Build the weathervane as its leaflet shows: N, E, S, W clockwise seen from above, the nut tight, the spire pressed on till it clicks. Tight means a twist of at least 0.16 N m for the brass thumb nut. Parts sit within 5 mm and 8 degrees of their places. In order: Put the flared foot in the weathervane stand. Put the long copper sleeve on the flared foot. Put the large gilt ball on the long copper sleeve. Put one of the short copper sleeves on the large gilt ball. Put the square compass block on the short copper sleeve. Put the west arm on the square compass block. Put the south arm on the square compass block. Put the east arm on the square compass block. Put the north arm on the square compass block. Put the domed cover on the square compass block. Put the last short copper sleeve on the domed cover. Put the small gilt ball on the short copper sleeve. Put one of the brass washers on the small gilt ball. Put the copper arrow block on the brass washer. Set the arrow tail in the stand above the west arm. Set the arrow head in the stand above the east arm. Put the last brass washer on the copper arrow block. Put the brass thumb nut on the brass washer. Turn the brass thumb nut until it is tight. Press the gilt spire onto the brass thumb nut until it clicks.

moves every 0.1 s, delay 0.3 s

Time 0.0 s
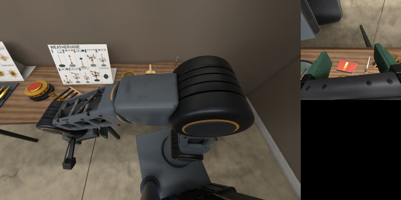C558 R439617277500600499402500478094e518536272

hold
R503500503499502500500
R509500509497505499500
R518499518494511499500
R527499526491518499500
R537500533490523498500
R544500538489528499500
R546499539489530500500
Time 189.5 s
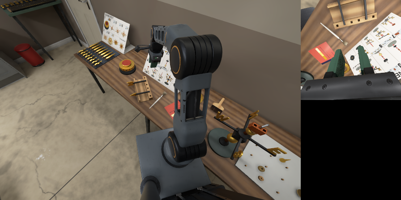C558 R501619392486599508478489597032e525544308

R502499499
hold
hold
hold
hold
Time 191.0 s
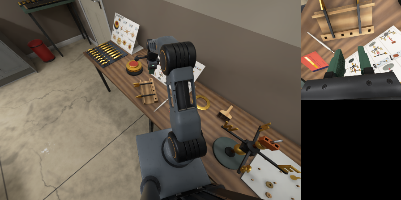C558 R497650405494600499481500598032e519564330

R496532512502501498500
R497520508
R498508504
hold
hold
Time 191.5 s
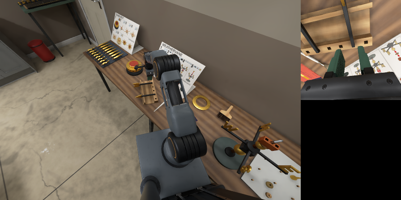C558 R495672412499600499484501599032e515581340

hold
R497501499
R494503498
R491509498500499500500
R491515498500498500500
R492522498
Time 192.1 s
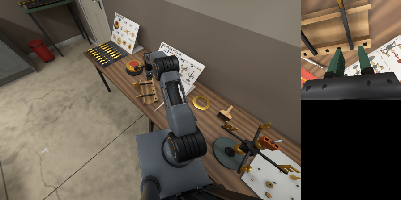C558 R494673412499600500484500599032e514582340

R494526499
R497525499
R500520500
R500513500
R500506500
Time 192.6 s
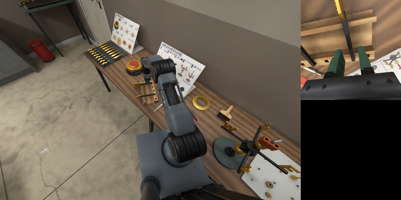C558 R490684411499600499482501598032e511589343

R500502500
hold
R500500500500500500468
R500500500
hold
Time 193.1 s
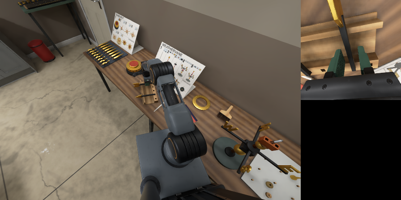C558 R490689411499600499482500598032e511591343

hold
hold
hold
hold
hold
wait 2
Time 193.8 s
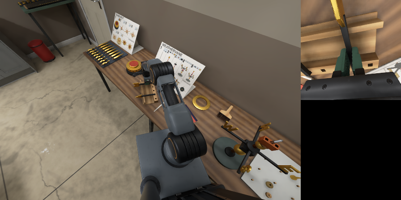C558 R490689411499600499482500598009e511592343

R500498500
R500494500
R500486500
R501479500
R504469497499500500500
R509463492496501501500
R519462483492504502500
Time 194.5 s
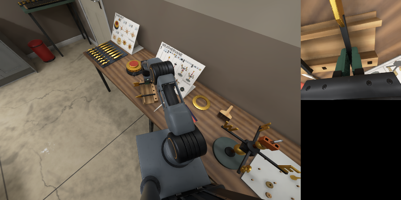C558 R490684411499600500482500598009e512588342

R529466474489506503500
R537470465486508505500
R542474458484509506500
R544477456484510508500
R543477455485511509500
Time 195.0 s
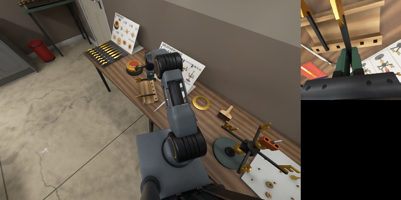C558 R500665402494599487488512599009e520571336

R542477455487512510500
R542477455488512510500
R541477455490512510500
R540477455492512509500
R540477454494513508500
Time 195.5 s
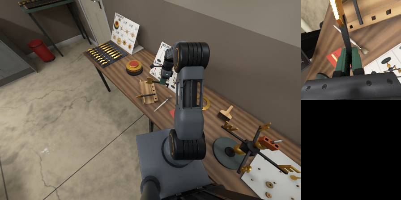C558 R524652378473590466504537593009e536556325

R539477454496513507500
R539478454497512505500
R538479454499512503500
R538479453500513501500
R538479453501512499500
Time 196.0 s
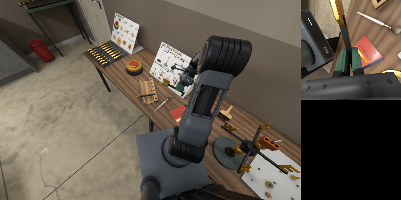C558 R546639354451580466519548586009e547544306

R537480453502511496500
R537481452503511493500
R537481452503510490500
R538481452503510488500
R538482451504509486500
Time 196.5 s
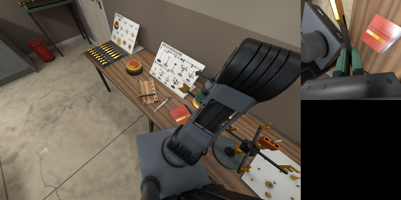C558 R565629331446582479537545581009e547538288

R538482451504508484500
R538482450503508481500
R538482451503507479500
R533482455502506481500
R528483460500505483500
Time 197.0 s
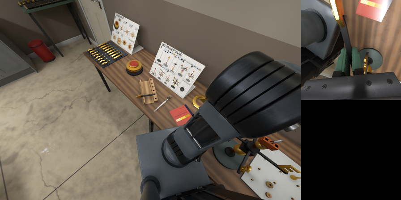C558 R589617301468595497562523574009e532534271

R520488471499503487500
R512493482499502492500
R506496491499501496500
hold
hold
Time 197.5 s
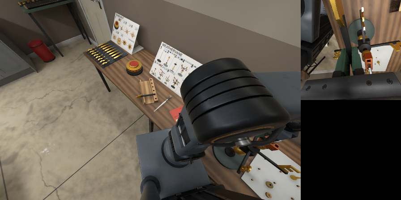C558 R603609280497600502573501569009e523535270

R501500500
hold
R502501501
R504502503
R509503506500499500500
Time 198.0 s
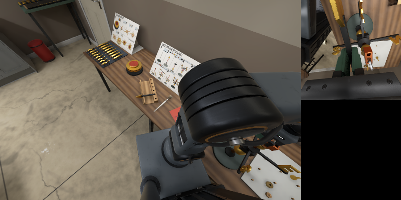C558 R604608279500600501573500568009e523535270

R513504508
R515505509
R515505509501499500500
R513506508
R509506507500499499500
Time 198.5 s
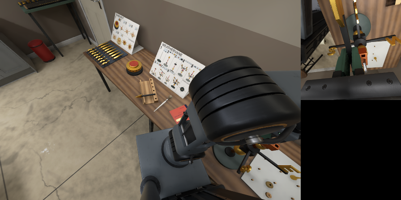C558 R610611282499600501573500569009e529534270

R505506504
R502506502
R501506500
R500505500
R500505500
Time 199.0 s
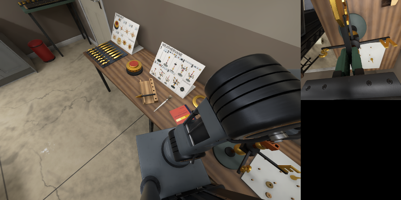C558 R614614285500600501572499570009e535534271

R500505500
hold
R500505500
hold
hold
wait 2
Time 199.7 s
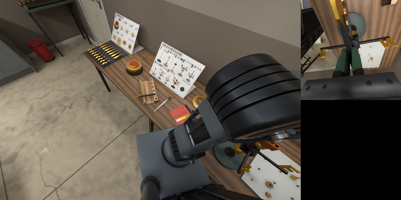C558 R615615285502600500572499570009e535534271

R501505500
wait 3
R501504500
R501503500
R501502500
R500502500
hold
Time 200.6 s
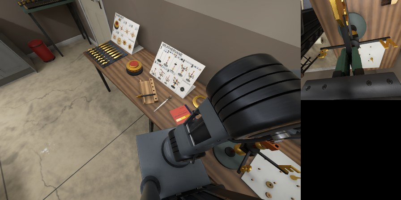C558 R615614285501600500572499569009e536534271

R499502500
R500502500
hold
hold
R500503500
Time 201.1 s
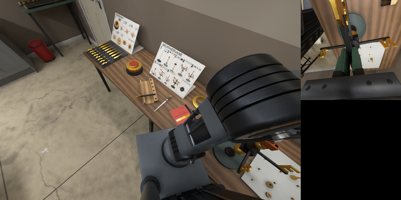C558 R615614285501600500572499570009e535534271

R500504500
R500505500
hold
hold
hold
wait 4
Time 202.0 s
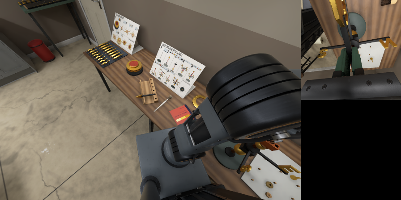C558 R615615285501600500572499570009e536534271

R501504500
R501503500
R501502500
R501502499
R501502500
R499502501
hold
R498502501
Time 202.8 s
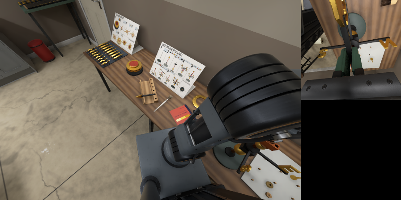C558 R615614285501600501572499570009e536534271

R498502500
R499502499
hold
R501502501
hold
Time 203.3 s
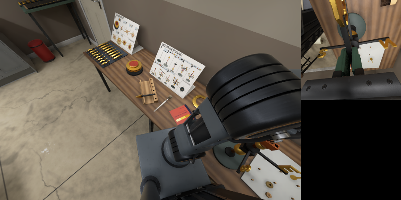C558 R615614285501600501572499570009e535534271

R501502501
R500503500501500501500
hold
R499504500
R499505500
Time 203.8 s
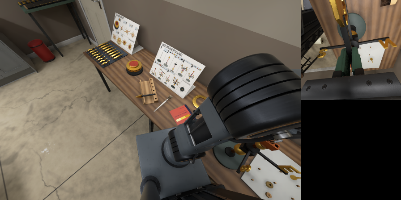C558 R615614286501600501572499570009e536534271

hold
hold
hold
R500505500
hold
R501505500
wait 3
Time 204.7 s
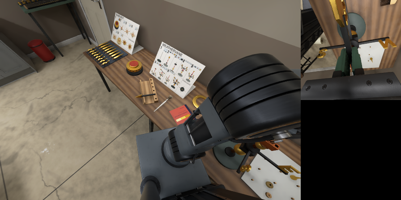C558 R615615286501600500572499569009e536534271

R500502500
R500500500
R498499500
R496498499
R497500499
R499504500
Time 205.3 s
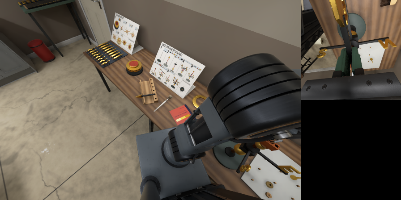C558 R615614286500600501572499570009e536534271

R500505500
R500504500
hold
hold
R500500500
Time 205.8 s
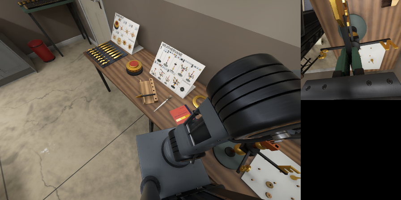C558 R614616285500600501572499570009e536534271

hold
R500501500
R500504500
R500508500
R500510500
R500509500
R501505500
hold
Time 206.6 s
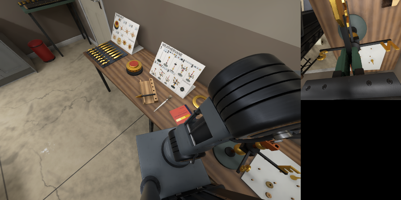C558 R614618285500600501572499570009e537534271

hold
R500502500500500501517
hold
hold
hold
hold
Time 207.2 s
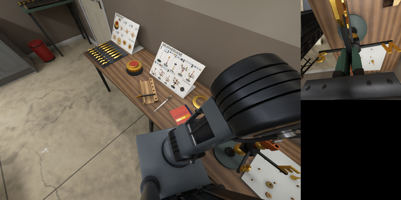C558 R614620286500600501572500569009e538534272

hold
R500500500
hold
hold
hold
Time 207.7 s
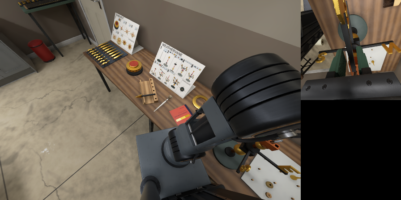C558 R614620285499600501572500569026e538534272

R500496501
R499490501
R497481503
R494474507500499500506
R488472514500498502500
R481474522500497505500
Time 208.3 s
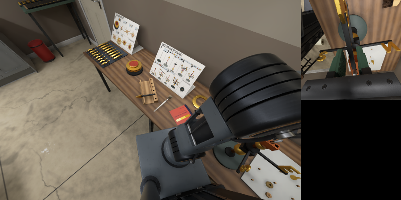C558 R614616286499600501572500569026e535534271

R473484531500496508500
R466494538500494510500
R461504541499492512500
R458512542498491513500
R458518541497490513500
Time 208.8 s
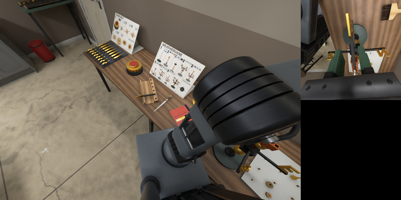C558 R601605300489599500566507575032e529534270

R458521539497490512500
R457525537496490511500
R458529535496490509500
R459531534497490507500
R460532532497490505500
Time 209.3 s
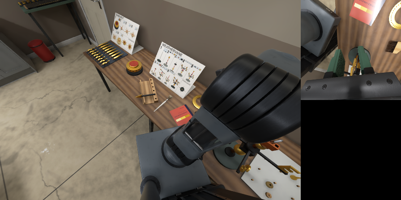C558 R578614322469594489548525584032e536534274

R459533531498490503500
R459533531499490501500
R459533532500490499500
R460532532502490498500
R460533531503489497500
